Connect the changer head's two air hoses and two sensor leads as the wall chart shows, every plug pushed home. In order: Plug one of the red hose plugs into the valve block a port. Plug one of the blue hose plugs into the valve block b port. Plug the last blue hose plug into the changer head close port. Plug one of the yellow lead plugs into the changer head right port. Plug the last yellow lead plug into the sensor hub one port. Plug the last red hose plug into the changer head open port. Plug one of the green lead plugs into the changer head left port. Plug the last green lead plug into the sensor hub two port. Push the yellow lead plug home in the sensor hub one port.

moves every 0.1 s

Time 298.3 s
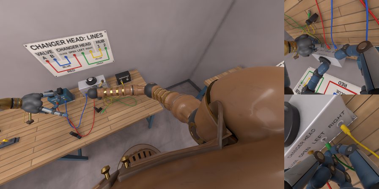C554 R389690392471574560532567433000t500528637i510501676m500476593r490499676e514633352 L345651337539579548451562439026t500523663i646500657m500477663r354500658e326577200

Ri507500501r493500501
Rt500506488i507498500r493499500
Ri507499500r493499500
Rt500507486r494500500
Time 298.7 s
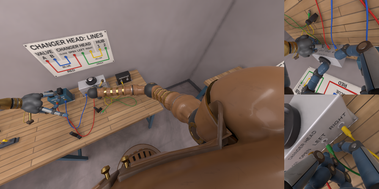C554 R389690392471574561532567433000t500528637i519499677m500476592r481498676e514633352 L346651336539579548451562439026t500523663i646500657m500477663r354500658e327577200

Rt500507485i502501502r498501502
Rr500502502
Rt500506485
hold
R501499499t500507487
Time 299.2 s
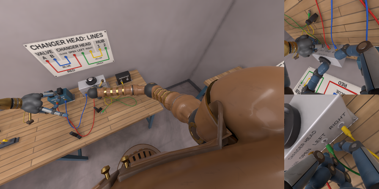C554 R389690392471574561532567433000t500528637i520500679m500476592r480500679e514633352 L346651336539579548451562439026t500523663i646500657m500477663r354500658e326577200

hold
hold
R502499498
R503499497t500506485
R504500496
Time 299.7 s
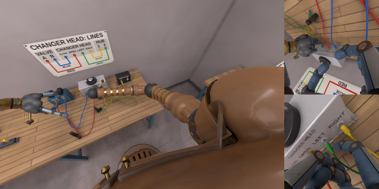C554 R389690391471574561532567433000t500528636i520500679m500476591r480500679e514633352 L346651336539579548451562439026t500523663i646500657m500477663r354500658e326577200

R503500496
hold
R502499499
Rt500507486
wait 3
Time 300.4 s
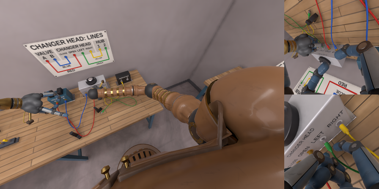C554 R390690391471574561532567433000t500528636i520500679m500476592r480500679e515633352 L346651336539579548451562439026t500523663i646500657m500477663r354500658e326577200

R502500500
hold
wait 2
Ri493500499r507500499
Rt500507487
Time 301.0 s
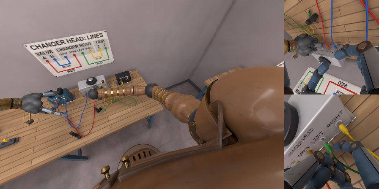C554 R390691391471574561532567433000t500528636i518500679m500476592r481500679e515634352 L346651336539579548451562439026t500523663i646500657m500477663r354500658e326577200

Ri492500499r507500499
Ri491500497r509500498
Ri490500496r510500497
Rt500506486i490500496r510500496
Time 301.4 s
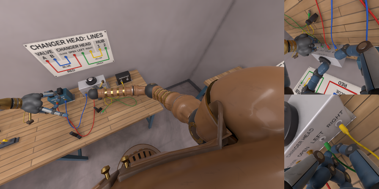C554 R390691391471574561532567433000t500528637i511500678m500476592r489500678e515634352 L346651336539579548451562439026t500523663i646500657m500477663r354500658e326577200

Rt500506485i488500494r513500493
Ri486500492r515500491
Rt500506488i485499491
hold
hold
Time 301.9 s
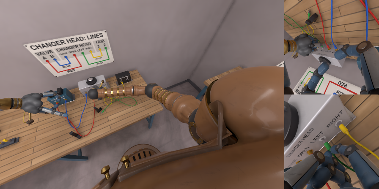C554 R390691391471574561532567433000t500528637i509500678m500476592r489500678e515634352 L346651336539579548451562439026t500523663i646500657m500477663r354500658e326577200

Rt500507487i504499500r496500500
Rt500507486i507499501r493500501
Rt500506485r493500501
Rt500506486i507500501r493500501
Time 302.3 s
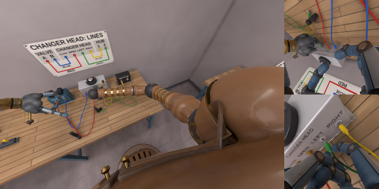C554 R390691391471574561532567433000t500527636i515499679m500476592r483500679e515634352 L346651336539579548451562439026t500523663i646500657m500477663r354500658e326577200

Rt500506488i501501500r499500500
Ri499501500r502500500
Rr504500500
hold
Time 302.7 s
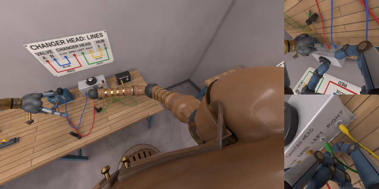C554 R390691391471574561532567433000t500528637i516500679m500476592r484500679e515634352 L346651336539579548451562439026t500523663i646500657m500477663r354500658e326577200

Rt500507487i499500500
Rt500507486
hold
Rt500506485
R501500499
R501502499
R501503499
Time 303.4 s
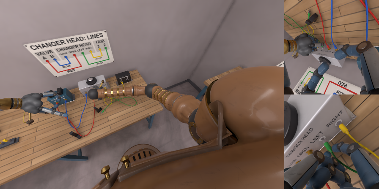C554 R390691391471574561532567433000t500527636i515500679m500476592r485500679e515634352 L346651336539579548451562439026t500523663i646500657m500477663r354500658e326577200

Rt500507486
Rt500507487
hold
Rt500507486
Ri490500496r511500495
Rt500506485
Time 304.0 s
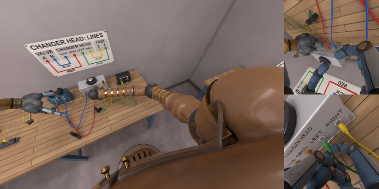C554 R390692391471574561532567433000t500528637i513500678m500476592r488500678e515634351 L346651336539579548451562439026t500523663i646500657m500477663r354500658e326577200

Ri490500496r509500496
Ri489500495r512500494
Ri489499494r513500493
Rt500507488i487499493r514500491
R501500500i485499491m500501512r515500491
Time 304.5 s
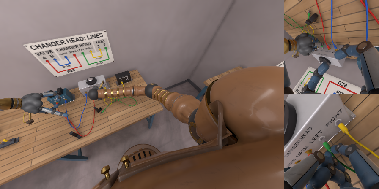C554 R390692391471574561532567433000t500527637i510500678m500476592r490500678e515634351 L346651336539579548451562439026t500523663i646500657m500477663r354500658e326577200

Rr515499491
hold
hold
R502497500
R502495501
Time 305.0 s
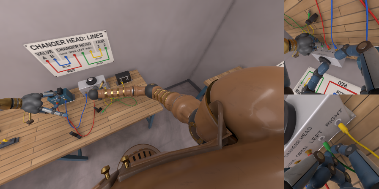C554 R390692391471574561532567433000t500528637i510500678m500476593r490500678e515634352 L346651336539579548451562439026t500523663i646500657m500477663r354500658e326577200

R501495501
R501496502
R501497502
hold
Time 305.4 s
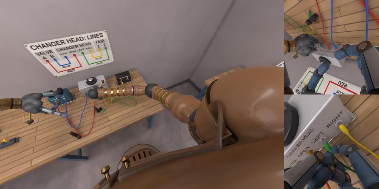C554 R390690391471574560532567433000t500528637i510501678m500476592r490501678e515634352 L346651337539579548451562439026t500523663i646500657m500477663r354500658e326577200

hold
R500498503
R500498506
R499498507
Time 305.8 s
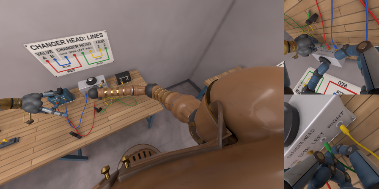C554 R390690392471574560532567433000t500528637i510502678m500476593r490502678e515633352 L346651337539579548451562439026t500523663i646500657m500477663r354500658e326577200

R499497508
R499497509t500506488i488495493r512495493
R499498510i486491491r515491491
R499498508t500506486i485489491r515489491
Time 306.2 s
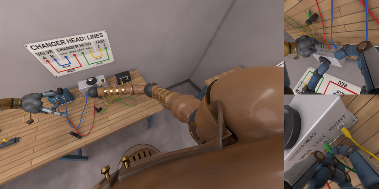C554 R389690394471575560533567433000t500528637i510504677m500476592r490503678e514632353 L345651337539579548451562439026t500523663i646500657m500477663r354500658e326577200

Rt500507485
Rr515490491
Rt500506488i485490491r515490491
hold
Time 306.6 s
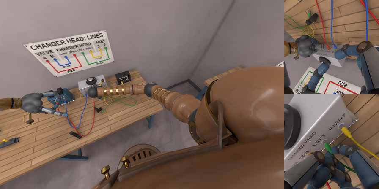C554 R389690393471575560533566433000t500528637i510502677m500476592r490502678e514632353 L345651337539579548451562439026t500523663i646500657m500477663r354500658e326577200

hold
R501498505
R501498502
R501498500
R502498499
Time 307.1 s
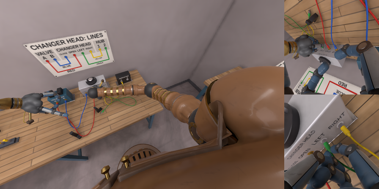C554 R389690392471575560533567433000t500527637i510498677m500476593r490498678e514633352 L346651337539579548451562439026t500523663i646500657m500477663r354500658e326577200

R502498499
hold
R501497500
hold
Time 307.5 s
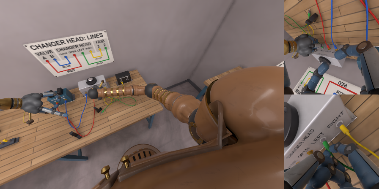C554 R390691391471574560532567433000t500528637i510495678m500476592r490495678e515633352 L346651336539579548451562439026t500523663i646500657m500477663r354500658e326577200

hold
hold
Rt500507486i507500501r493500501
Rt500507488
Ri507500501r493500501
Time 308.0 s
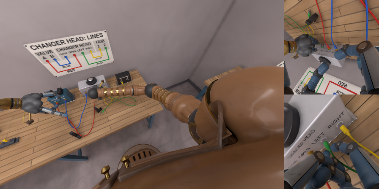C554 R390690392471574561532567433000t500528637i515495678m500476593r485495678e514633352 L346651336539579548451562439026t500523663i646500657m500477663r354500658e326577200

Ri507501501r493501501
Ri507503501r493503501
Rt500506486i507503500r493504500
Rt500506485i507503500r493503500
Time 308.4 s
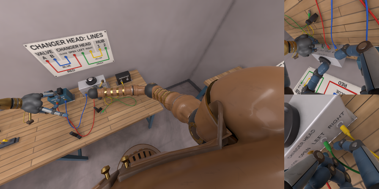C554 R390690392471574561532567433000t500528637i523498678m500476592r477498679e514633352 L346651336539579548451562439026t500523663i646500657m500477663r354500658e326577200

Ri507502500r493502500
Ri506501500r494501500
hold
hold
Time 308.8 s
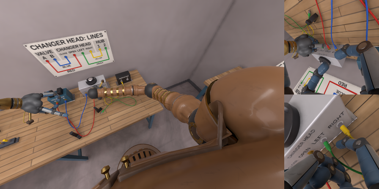C554 R390690392471574561532567433000t500527636i529500678m500475592r471500679e514633352 L346651336539579548451562439026t500523663i646500657m500477663r354500658e326577200

R503487496
R506474491t500507486
R509464485500499500500
R511460480499497499500t500507485
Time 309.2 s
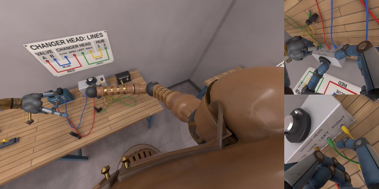C554 R392678386470574560533567434000t500528637i530500678m500475592r470500679e517632354 L346651336539579548451562439026t500523663i646500657m500477663r354500658e327577200

R517466472497492498500
R522477464496488498500
R524489462496485497500
R524499463495483496500
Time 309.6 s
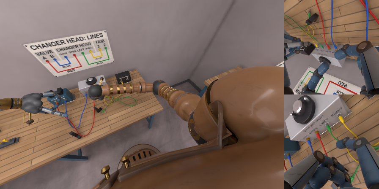C554 R401670371462578550548563439000t500527636i530500678m500476592r470500679e527631357 L346651336539579548451562439026t500523663i646500657m500477663r354500658e326577200

R523504464495483496500t500507486
R522507464495483495500t500507487
R520512466495483495500
R516518471496483496500t500507486
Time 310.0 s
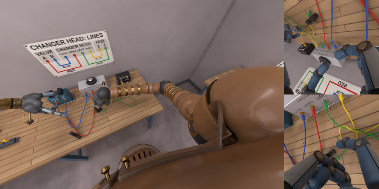C554 R409675356456583534566556450000t500528637i530500678m500476592r470500679e539633358 L345651336539579548451562439026t500523663i646500657m500477663r354500658e326578200

R508525481497485497500t500507485
R502530490498487498500
R499528495499491500500
R498521497499494500500
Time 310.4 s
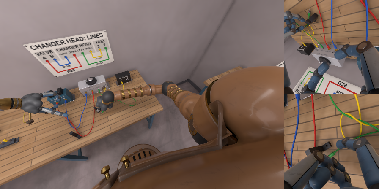C554 R410687351453585525575553461000t500528636i530500678m500476592r470500679e544634357 L345651336539579548451562439026t500523663i646500657m500477663r354500658e326578200

R500511499
Rt500507486
Rt500507487
hold
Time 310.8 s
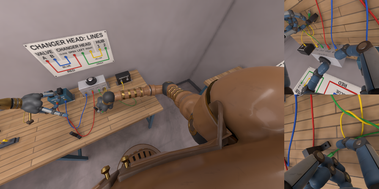C554 R409689351453585524576553462000t500528637i530500678m500476592r470500679e544634357 L345651336539579548451562439026t500523663i646500657m500477663r354500658e326578200

R501500500500499501500 Lt500499500
R498506502500496501500t500506485 Lm500501500
R496512504500493500500
R496514504500493500500
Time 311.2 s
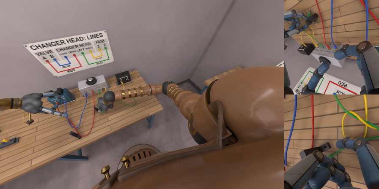C554 R408692352451585521578553467000t500528636i530500678m500475591r470500679e545634357 L345651336539579548451562439024t500522663i646500657m500478663r354500658e326578200

R497514502500495500500
R499511500500497500500
R501509499t500507486
R504507498
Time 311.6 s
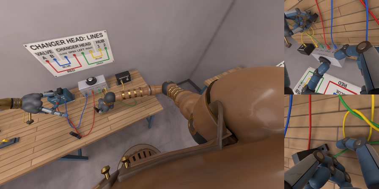C554 R407698352451585519580553470000t500527636i530500678m500475592r470500679e544634357 L345651336539579548451562439024t500522663i646500657m500478663r354500658e326577200

R507506497
R511504496500501501500
R515501495500502501500
R519500495500502500500r499502501
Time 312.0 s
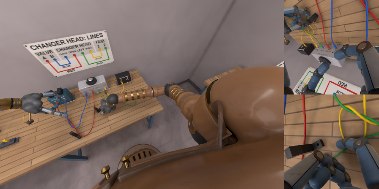C554 R412699351450585520579553469000t500528636i530499678m500475592r471499679e549636355 L345651336539579548451562439024t500522663i646500657m500478663r354500658e326578200

R521500494500502499500
R521500494500503500500i500501501r499503502
R521500493500502500500r499501501 L502499499500499501500
R518500494r500501499 L508500499499496501500
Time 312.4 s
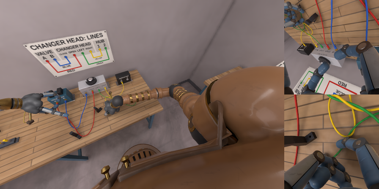C554 R421699348451584522577554467000t500528636i530499679m500476592r470499680e557637354 L346651336538579548451561438024t500522663i646500657m500478663r354500658e326577200

R514498496500501499500t500507487 L514501499497492502500
R508488498500502499500r500503498e502499499 L520503500496488503500e497471507
R503476501500503500500t500507486r500501499 L524504500495485503500
R507468507498506502500t500507485r500499500 L526504499495484503500
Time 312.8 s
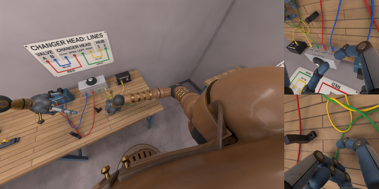C554 R424692349452584523576554463000t500528637i530500679m500475592r470502678e560637353 L354654337525583549463555425024t500522663i646500657m500478663r354500658e325566202

R515464514497509503500 L526503499495484503500
R523464520496511505500r500499501e523498497 L527503498494484502500e499483522
R527467523495513507500e530502491 L527504499494484502500e499502521
R530469525495514508500e533503488 L526504499494484502500e499509523
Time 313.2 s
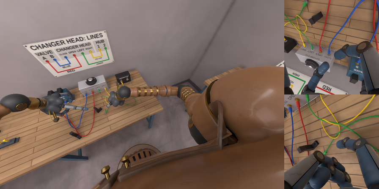C554 R433677358449582527563557447000t500528636i530500679m500476592r470501679e570636352 L364656336510588546481547414024t500522663i646500657m500478663r354500658e325558210

R532470525495514508500t500507486e533502486 L526504499494483501500e499507528
R533473526496513508500t500507487e533502484 L527504500493483501500
R534475527496512507500e533501484 L527504500493484501500
R535477527496511507500e532499483 L526505500494484500500
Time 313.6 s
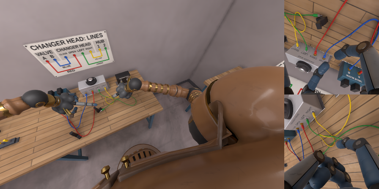C554 R448665370445577531544559432000t500528637i530500679m500476592r470501679e586637344 L375658336499592538504538408024t500522663i646500657m500478663r354500658e324561222

R536479527497510507500t500506485e532498482 L526505499494483500500
R537482527497508506500e532497482 L526504499493483499500
R539484528497507505500e531495482 L526504499493483499500
R539485528498507505500 L526505500494484499500
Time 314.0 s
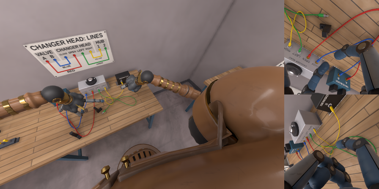C554 R464657383442574535529559424000t500527636i530500679m500475592r470501679e600636336 L386661335491596528529529409024t500522663i646500657m500478663r354500658e326565238

R539487528498506505500 L526505500494484498500
R539487528497506505500t500507486 L526506499494484497500
R539486528497506505500e523494483 L526507499494484497500
R538486528498506505500 L525508499494484497500
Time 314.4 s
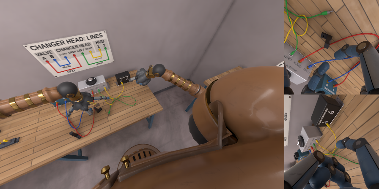C554 R481651396440570538517557420000t500528636i530500679m500475592r470500679e613632327 L397664335490598516553519417024t500522663i646500657m500478663r354500658e330571252

R537487527498506505500 L525510499495484497500e512515528
R534489524499505505500 L525513499495484496500e511517524
R529490520499504504500 L524515499495484496500e512521522
R523492516499504503500 L524516499496484496500e512524519
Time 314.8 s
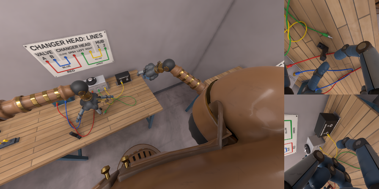C554 R495646406438567540507556418000t500528636i530500679m500475591r470500679e620630320 L408670335492600506573510433024t500522663i646500657m500478663r354500658e335579262

R516494510499503502500 L523517499497484495500e511522515
R508496505 L521517498497486495500
Rt500507486 L518514498497488496500
Rt500507487 L514511498498490497500
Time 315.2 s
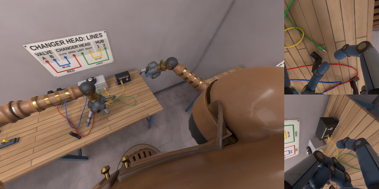C554 R499645409438567541505556417000t500528637i530500679m500476592r470500679e622629319 L417677334498600500586502450024t500522663i646500657m500478663r354500658e339588268

R499499498 L510508499499493497500
R500499498t500507486 L506504499500496498500
Rt500506485
hold
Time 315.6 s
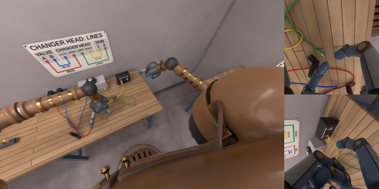C554 R499645409438567541505556417000t500528636i530500679m500475591r470500679e622629319 L420679334500600500589500454024t500522663i646500657m500478663r354500658e341591269

hold
hold
hold
Rt500507486 L499499498
R498499498 L498500498
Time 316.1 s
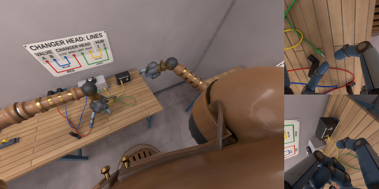C554 R499645409438567541505556417000t500527636i530500679m500475592r470500679e622629319 L419679334500600500589500454024t500522663i646500657m500478663r354500658e341591268

L498500498
hold
hold
L499500499500501500500
L497502500500505500500
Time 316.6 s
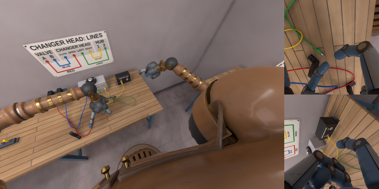C554 R498645409438567541505556417000t500528636i530500679m500475591r470500679e622629319 L419679334500600500589500453024t500522663i646500657m500478663r354500658e340591268

L495504502500509500500
L493506503500512500500e500496502
Rt500507486 L491508504500515500500e500495502
Rt500507487 L491510505501517500500e500497501
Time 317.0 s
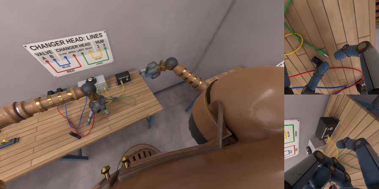C554 R498645409438567541505556417000t500528636i530500679m500476592r470500679e622629319 L416682336500600499578500438024t500522663i646500657m500478663r354500658e340590268

L491510505501517500500e500498501
Rt500507486 L490509504500517500500e500498501
Rt500507485 L490509504500517500500e501498502
L491509505500517500500e501497503
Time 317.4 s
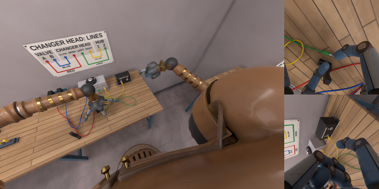C554 R499645409438567541505556417000t500528637i530500679m500475592r470500679e622629319 L412687339500600500559500419024t500522663i646500657m500478663r354500658e340589269

L491510505500517500500
L490511505501517500500
L491513504501516500500
Rt500507487 L492519503500513500500
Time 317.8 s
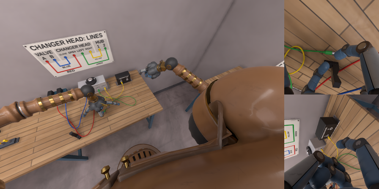C554 R499645408438567541505556417000t500528636i530500679m500476592r470500679e622629319 L408692341500600500535500406024t500522663i646500657m500478663r354500658e340589269

L494524502500510500500e505508505
L497523501501505500500
L500518499
Rt500506485 L504511497501497500500
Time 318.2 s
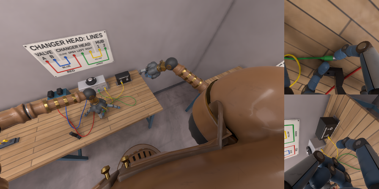C554 R499645408438567541505556417000t500528637i530500679m500476592r470500679e622629319 L407702342500600500526500403024t500522663i646500657m500478663r354500658e342593270

L507504495500493500500
L510502494500488500500
L511501494500484500500
L511500494500483500500e504510501
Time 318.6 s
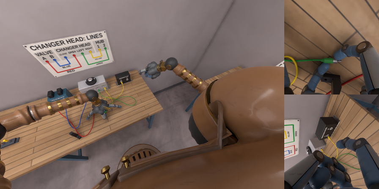C554 R499645408438567541505556417000t500527636i530500679m500475592r470500679e622629319 L411704340500600499543500410024t500522663i646500657m500478663r354500658e343597270

Rt500507486 L510500495501484500500e503507501
L506500497501490500500
hold
hold
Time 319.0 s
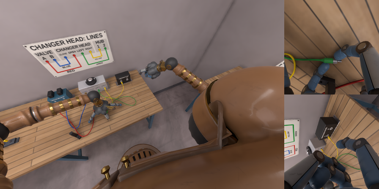C554 R498645409438567541505556417000t500528636i530500679m500475592r470500679e622629319 L414704339500600500556500417024t500521663i646500657m500478663r354500658e344599270

L500500499500500500500
hold
L500500498500499500500
L500500498500494500500
L500500497500489500500t500501501
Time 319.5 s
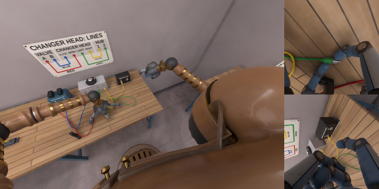C554 R498645409438567541505556417000t500528636i530500679m500476592r470500679e622629319 L414704339500600500562500421023t500521663i646500657m500478663r354500658e344600269

Rt500507486 L501500497500487500500
Rt500507487 L501500497500487500500
L500500497500487500500t500502501m501500501
Rt500507486 L500500497501488500500e501505498
